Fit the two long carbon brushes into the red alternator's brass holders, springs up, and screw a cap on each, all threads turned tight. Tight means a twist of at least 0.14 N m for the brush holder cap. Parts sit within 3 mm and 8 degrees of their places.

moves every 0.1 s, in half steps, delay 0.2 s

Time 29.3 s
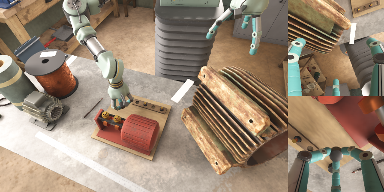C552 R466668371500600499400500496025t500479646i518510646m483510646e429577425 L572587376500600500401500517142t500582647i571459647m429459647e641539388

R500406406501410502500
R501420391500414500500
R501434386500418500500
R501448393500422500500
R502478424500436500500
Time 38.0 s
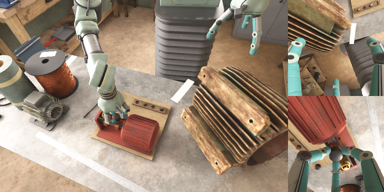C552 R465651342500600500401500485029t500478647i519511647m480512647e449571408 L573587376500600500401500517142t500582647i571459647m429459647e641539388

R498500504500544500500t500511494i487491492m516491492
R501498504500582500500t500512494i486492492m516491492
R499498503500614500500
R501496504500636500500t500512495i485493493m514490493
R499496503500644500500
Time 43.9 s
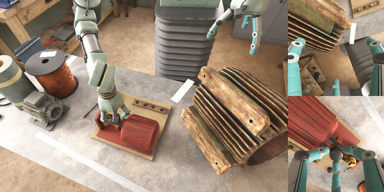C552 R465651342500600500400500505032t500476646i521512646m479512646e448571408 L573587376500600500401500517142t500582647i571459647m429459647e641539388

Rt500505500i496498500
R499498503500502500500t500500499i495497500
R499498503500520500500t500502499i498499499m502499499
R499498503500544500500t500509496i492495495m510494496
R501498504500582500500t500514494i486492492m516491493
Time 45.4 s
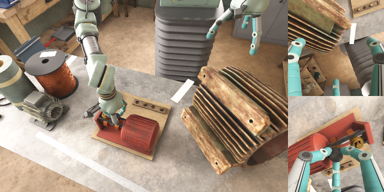C552 R465652342500600500501500600025t500480646i518510646m481511646e447574409 L572587376500600500401500517142t500582647i571459647m429459647e641539388

R502496503500648500500
R504496502500648500500t500513495i484492492m514490493
R504496502500648500500t500514493i482490490m516489491
R503496501500646500500t500516493i480489489m518488490
R503496501500646500500t500516492m517488490
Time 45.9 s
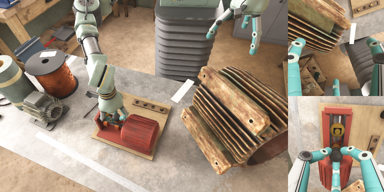C552 R465652342500600500582500557025t500480646i518510646m481511646e447576409 L572587376500600500401500517142t500582647i571459647m429459647e641539388

R503496501500646500500
R503496501500648500500i479490489
R501496502500648500500
R500496500500644500500
R500496500498624501500
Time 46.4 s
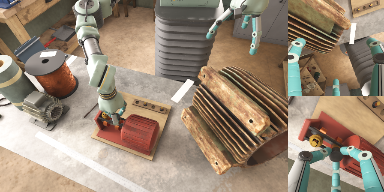C552 R465652342500600501586500448025t500480646i518509646m482511646e447579409 L572587376500600500401500517142t500582647i571459647m429459647e641539388

R500496500498598501500
R500496500498560501500
hold
hold
hold
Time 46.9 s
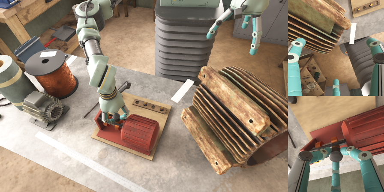C552 R465652342500600500530501405025t500480646i517509646m481510646e447581410 L573587376500600500401500517142t500582647i571459647m429459647e641539388

hold
Rt500508497i490495495m509494496
Rt500499500i499500500m501500500
Rt500499500i501501500m499501500
Rt500498500i502501500m498501500
R499494503500484500500t500497500i503502500m497502500
R499492503500464500500m497502500
R499490503500426500500m499500500
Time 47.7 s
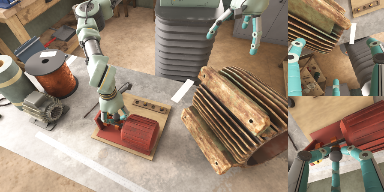C552 R465652342500600500526500404029t500477647i520510646m480511646e447581410 L573587376500600500401500517142t500582647i571459647m429459647e641539388

R502492503500390500500t500498500i502502500m499500500
R501494504500364500500m499501501
R502496503500354500500
R501496502500352500500
R501496502500352500500i500501500
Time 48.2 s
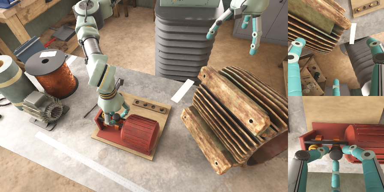C552 R465651342500600500572500431036t500474647i523512647m477512646e447579409 L573587376500600500401500517142t500582647i571459647m429459647e641539388

R501496502500350500500
R499496503500350500500
R501498504500350500500
R501498504500352500500
R502496503500352500500
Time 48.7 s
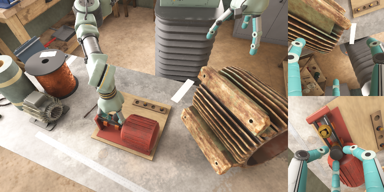C552 R465651342500600500596500529038t500473647i523513647m477513647e447576409 L573587376500600500401500517142t500582647i571459647m429459647e641539388

R502496503500352500500
R501496502500350500500
R499498503500350500500
R501496502500350500500
R502496503500352500500
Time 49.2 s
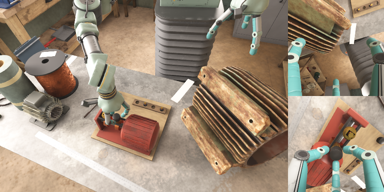C552 R465651342500600500511500599038t500473647i523513647m477513647e448573408 L573587376500600500401500517142t500582647i571459647m429459647e641539388

R502496503500352500500
R501498504500352500500
R499498503500350500500
R499500503500354500500t500502500i499499500m502499500
R501502502500374500500t500501500
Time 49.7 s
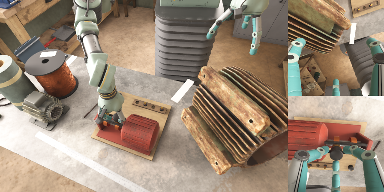C552 R465651342500600500418500558038t500473647i523513647m477513647e448571408 L573587376500600500401500517142t500582647i571459647m429459647e641539388

R499504503500402500500t500505500i497498500m504498500
R499502503500440500500t500506500i496498500m505497500
Rt500506500i496498500m505497500
Rt500501499i496498500m501499499
R499498503500502500500t500500499i496497500m501500499
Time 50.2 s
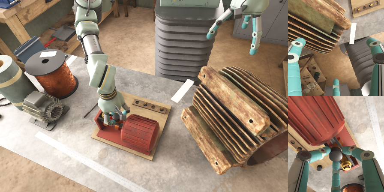C552 R465652342500600500401500489030t500478647i521512647m480511647e449571408 L573587376500600500401500517142t500582647i571459647m429459647e641539388

R499498503500520500500t500506498i495497498m507496497
R501498504499542498500t500515494i487493493m517491492
R501498504500580500500t500519492i482490489m522488488
R501496504500614500500
R499496503500636500500m519486489
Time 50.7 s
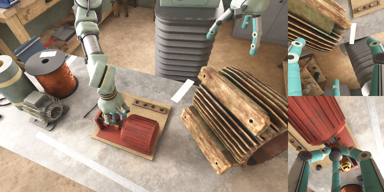C552 R465652342500600500400500493026t500479647i518510646m481511647e449571408 L573587376500600500401500517142t500582647i571459647m429459647e641539388

R501496502498646501500i481492490
R501496502498648501500m518485489
R502496503500648500500t500517492i480491489m520484488
R502496503500648500500t500519491i478489487m522483486
R502496503500648500500t500516493i481491490m519485489
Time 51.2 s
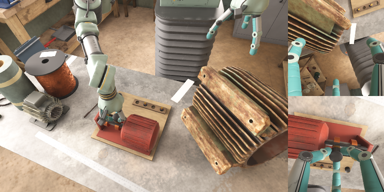C552 R465652342500600500433500574025t500480647i517510646m482512647e448573408 L573587376500600500401500517142t500582647i571459647m429459647e641539388

R502496503500648500500m518485489
R502496503500648500500t500517492i480490489m520484488
R502496503500648500500t500516493i481491490m518485489
R501496502500648500500t500517492i480491489m519484488
R501496502500646500500t500519491i477489487m522482486
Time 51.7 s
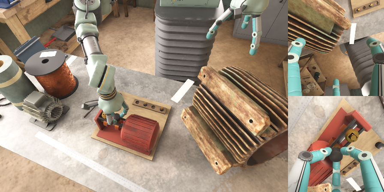C552 R465652342500600500531500595025t500480647i517510646m482511647e447574409 L572587376500600500401500517142t500582647i571459647m429459647e641539388

R501496502500646500500t500521489i475488484m524481483
R503496501500648500500t500522488i474487483m525480482
R503496501500646500500
R503496501500638500500t500522489m525480483
R501496502500626500500e506522498
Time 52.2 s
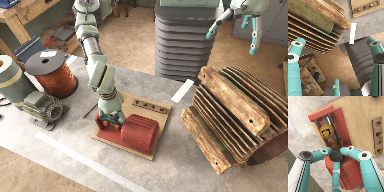C552 R465652342500600500598500520024t500480646i517510646m482511646e447577409 L572587376500600500401500517142t500582647i571459647m429459647e641539388

R500496500498612501500
R500496500500598500500
R500496500500584500500
R501496502500574500500i472490483m523479483
R501496502500566500500i471492483m521478484
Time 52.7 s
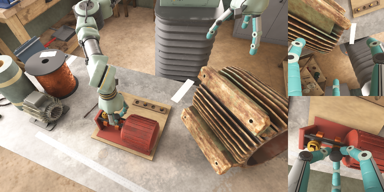C552 R465652342500600500578500437024t500480647i518508646m484512646e447580410 L573587376500600500401500517142t500582647i571459647m429459647e641539388

R502496503500560500500
R501496502500554500500i470493483m520476484
R501496502500548500500
R501496502499532498500i469496483m519474484
hold
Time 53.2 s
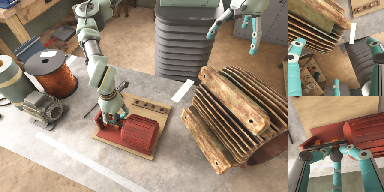C552 R465652342500600500541500409024t500480647i520505646m485513646e447581410 L572587376500600500401500517142t500582647i571459647m429459647e641539388

R501496502498506501500i468499483m518473483
hold
Rt501523488i468501484m518471482
hold
Rt500512495i483500493m511484492
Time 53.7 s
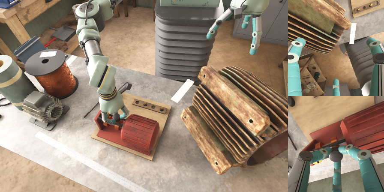C552 R465652342500600500528500404024t500480647i519504645m485513646e447582410 L573587376500600500401500517142t500582647i571459647m429459647e641539388

Rt500499500i500499500m501500500
Rt500498500i501501500m499501500
Rt500498500i502502500m498501500
R501488502t500500499i499502500m499499500
R501474502500494500500t500499500i500502500m498500500
R501452504500474500500t500495500i503506500m494501500
R500428507500442500500t500495500i504508501m494500500
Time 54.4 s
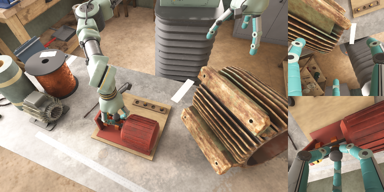C552 R465652342500600500528500404030t500477647i522505646m483515647e447581410 L573587376500600500401500517142t500582647i571459647m429459647e641539388

R498430523500414500500i502506501
R497452545500392500500t500499500
R493494575500382500500t500501500i499502500m499499500
R488528597500376500500
R487550613502372499500
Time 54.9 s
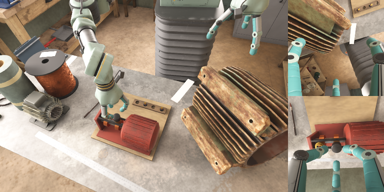C552 R465641346500600500570500429039t500472647i525513647m477515647e440573414 L573587376500600500401500517142t500582647i571459647m429459647e641539388

R487560620503372501500
R488560622503370501500
R488560619500372500500
R488560619500370500500
R487562620500372500500
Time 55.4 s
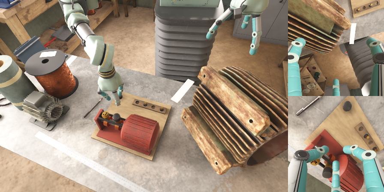C552 R462650366500600500600500503039t500473647i524514647m476514647e428575426 L572587376500600500401500517142t500582647i571459647m429459647e641539388

R489564613500374500500
R490566600500380500500e473508549
R494564574501398502500e486512529
R496554544501426502500e499512506
R501538519501456502500
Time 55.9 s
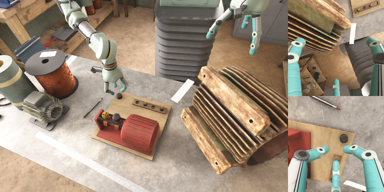C552 R459664389500600499559501581039t500473647i524514647m476514647e418578441 L572587376500600500401500517142t500582647i571459647m429459647e641539388

R501520504500478500500
hold
hold
hold
hold
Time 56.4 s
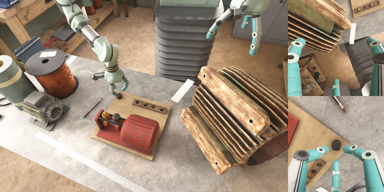C552 R458672395500600500527501596039t500473647i524514647m476514647e418580442 L572587376500600500401500517142t500582647i571459647m429459647e641539388

R502510503
R502526503502500499500
R501546504
R501556504
R501552504
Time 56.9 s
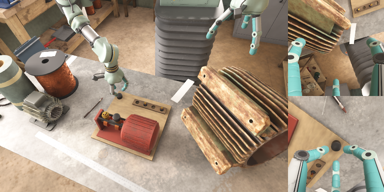C552 R458674395500600500527500596039t500473647i524514647m476514647e418582442 L572587376500600500401500517142t500582647i571459647m429459647e641539388

R501540502
R503522501
hold
hold
Rt500505500i496498500m504497500
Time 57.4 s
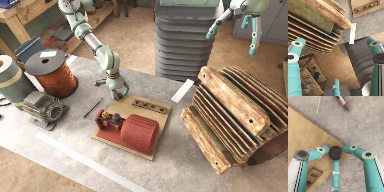C552 R458683395500600500527499596039t500473647i524514647m476514647e420586441 L572587376500600500401500517142t500582647i571459647m429459647e641539388

R501496502t500506500m505497500
Rt500506500i496497500m505497500
Rt500506500i496497500m505497500
Rt500501500i495497500m503499500
Rt500504498i495497498m506497497
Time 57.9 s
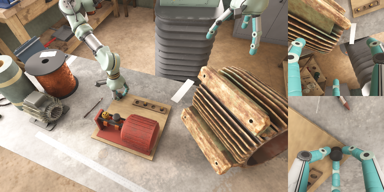C552 R458684395500600500527500596029t500479647i520512647m481511647e420587441 L572587376500600500401500517142t500582647i571459647m429459647e641539388

Rt500511494i487493493m514492492
Rt500517492i481489489m520488488
Rt500517492i480489488m520488488
hold
Rt500515493
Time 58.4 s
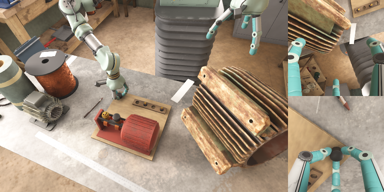C552 R458684395500600500527500596025t500481646i519511646m482510646e420587441 L572587376500600500401500517142t500582647i571459647m429459647e641539388

hold
hold
R501482502500492500500
R501464497500478500500
R498438479500446500500
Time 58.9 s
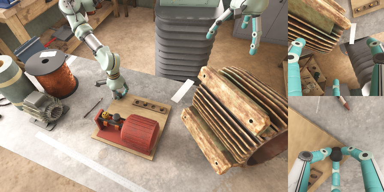C552 R458684395500600500526500596024t500481646i518510646m482510646e420586441 L572587376500600500401500517142t500582647i571459647m429459647e641539388

R495422460500416500500
R494414437498388501500
R491414422498374501500
R490416413500366500500e531434443
R490418410500364500500
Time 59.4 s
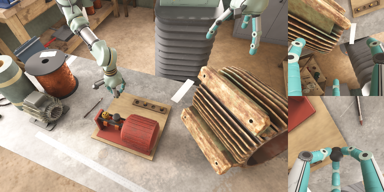C552 R457669386500600500469500595024t500481646i518510646m482510646e421576437 L572587376500600500401500517142t500582647i571459647m429459647e641539388

R490420410500364500500
R491422415498366501500
R491422415498368501500
R489424416498368501500
R490424417500370500500
